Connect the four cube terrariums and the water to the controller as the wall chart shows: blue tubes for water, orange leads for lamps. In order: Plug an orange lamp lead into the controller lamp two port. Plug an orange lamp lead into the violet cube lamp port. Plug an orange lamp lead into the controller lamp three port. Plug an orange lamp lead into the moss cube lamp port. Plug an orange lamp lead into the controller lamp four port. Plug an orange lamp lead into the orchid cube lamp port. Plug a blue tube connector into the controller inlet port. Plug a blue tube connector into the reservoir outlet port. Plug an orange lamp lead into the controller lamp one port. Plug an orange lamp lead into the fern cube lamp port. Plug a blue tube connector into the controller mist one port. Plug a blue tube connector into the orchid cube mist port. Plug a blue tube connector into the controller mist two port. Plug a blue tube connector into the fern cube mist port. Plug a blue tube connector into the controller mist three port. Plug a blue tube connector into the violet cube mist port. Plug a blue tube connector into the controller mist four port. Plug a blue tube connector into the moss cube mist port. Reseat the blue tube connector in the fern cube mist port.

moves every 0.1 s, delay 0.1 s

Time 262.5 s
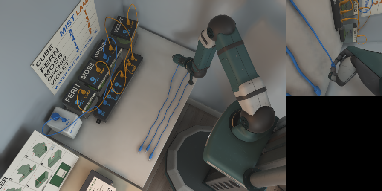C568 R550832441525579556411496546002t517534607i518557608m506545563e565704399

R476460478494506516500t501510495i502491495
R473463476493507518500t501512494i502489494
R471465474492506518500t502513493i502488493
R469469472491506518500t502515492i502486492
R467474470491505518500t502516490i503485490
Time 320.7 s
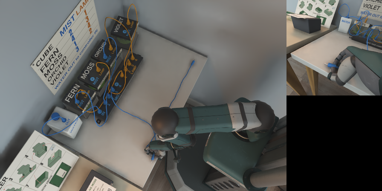C568 R510844307480588457409499542002t518533606i519557607m506543573e515718316

Rt501511494i502490494m500500497
Rt500508496i501492497m500500497
Rt500506498i501495499m500500497
Rm500500497
Rm500500497
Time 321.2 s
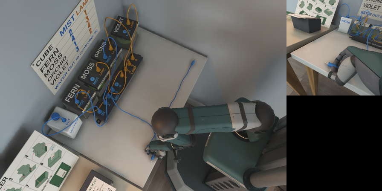C568 R510844307480588457409499542001t518535606i519557607m506544568e515718316

Rt500507496i501493496m500500497
R500494500t501510495i502491495m500500497
R500481500t501511494i502489494
R499467505502500501500t500507496i501493497m500501498
R499457513504500501500t500506497i500495498
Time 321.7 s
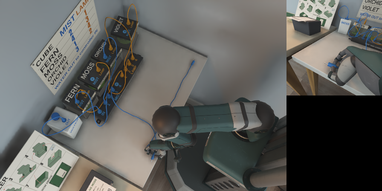C568 R510839307480588458409499542001t518535606i519557607m506544564e516714316

R493455521507500502500i501494497
R482458528509500503500t501509495i502492496m500501499
R475462534511500503500t501510495i502491495
R473463539513499503500t501506497i501495498
R476463542514499503500t500506497
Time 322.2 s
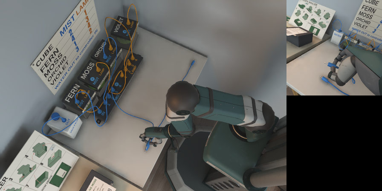C568 R502817321475593471410488541001t518534606i519557607m506545563e525688326

R480463544514500502500t500507496i500494497
R486465546514500502500
R492468548514501501500t500509496i501492496
R497473550514501500500t501510495i502491495
R501479552515502500500t501512494i502490494
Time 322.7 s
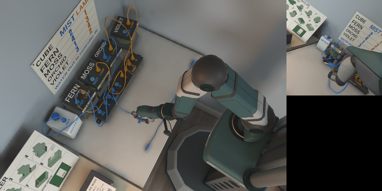C568 R493799345472596495410475536001t518535606i519557608m506545562e541669338

R506484553515502499500t501513493i502488493
R511488552515502498500t502514491i503487492
R515491549515502498500
R517492546515502497500t502516491i499486492
R516492545515502496500
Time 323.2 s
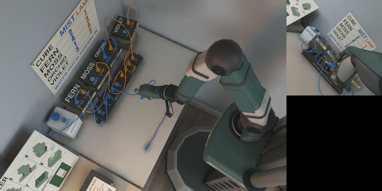C568 R497792372474594521410468531001t519535605i519556607m506545562e551664347

R511492546515501496500
R505492548515501495500
R500493551514500495500
R498492552514500494500
R497492552514499493500
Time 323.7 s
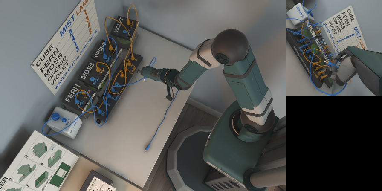C568 R499787397481587545408468523001t519535606i520556608m506545562e556664356

R496492552514499493500
R496492552514499493500
R495494552514499493500
R493495552514498492500
R488499550514497491500
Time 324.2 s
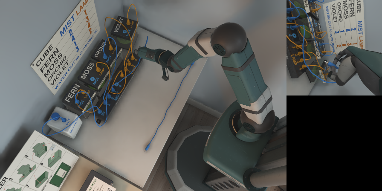C568 R496783425490575566404475514001t519535606i520556608m506545562e557667364

R483502549515496492500
R478506547514495492500
R474508545514494491500
R472510543514494491500
R472512542513495492500
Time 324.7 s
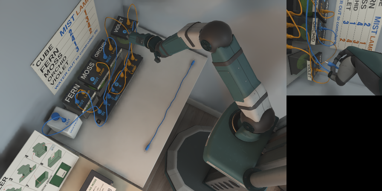C568 R485785451495556582401489501001t519535606i520556608m506545562e551679374

R473514539511496493500
R474516534509497494500
R478516526506498497500
R484514517502499499500
R489510508
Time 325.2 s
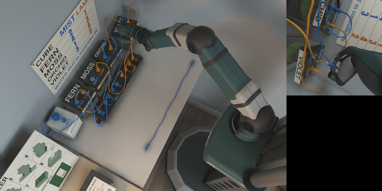C568 R473792470495543590400500494001t519535606i520556608m506545562e545698383

R494506503
R496502500t502512494i501489494
Rt502508496i500493496
Rt501507497
hold
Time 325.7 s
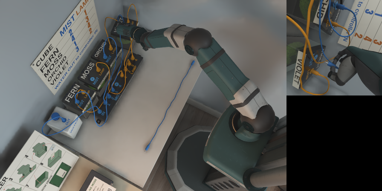C568 R470794471494543590400500494001t519535606i520556608m506545562e543703384

R500500500t501508496i501493497
hold
hold
hold
hold
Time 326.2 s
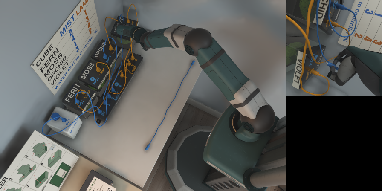C568 R470794471494543590400500494001t519535606i519557608m506545562e543703384

hold
R500505500502500500500
R500509499503499501500
R500513499504499501500
R500514499505499502500
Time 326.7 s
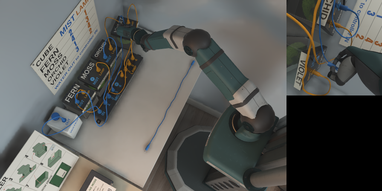C568 R470796471494541591400499493001t519535606i519557608m506545562e543705385

R500513500
R500510500502500501500
R500507500502500500500
R500506499
R500504500500500500500
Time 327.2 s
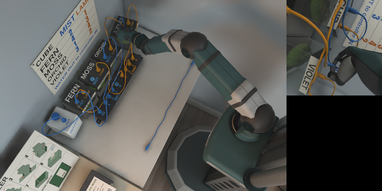C568 R470802471492536593400498492001t519535606i519557608m506545562e541711386

R500504500
R500504500
R500504500
R500504500t501509495i501491495
Rt502511495i501490494
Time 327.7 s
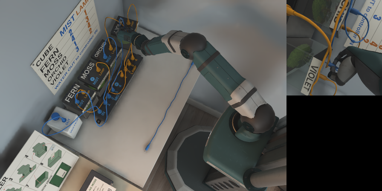C568 R470803471492536593400497493001t519535606i519557608m506545562e541712386

Rt502512494i502489493
Rt502514493i502488493
Rt502515492i501485491
Rt502516491i498483488
Ri500484489
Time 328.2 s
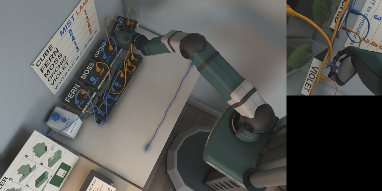C568 R470804471492536593400497493001t518535606i521557609m506545562e541713386

Ri502485490
hold
Rt504517490i503484489
R500503500t504518490i503483489
R500506500t504518489i503483488
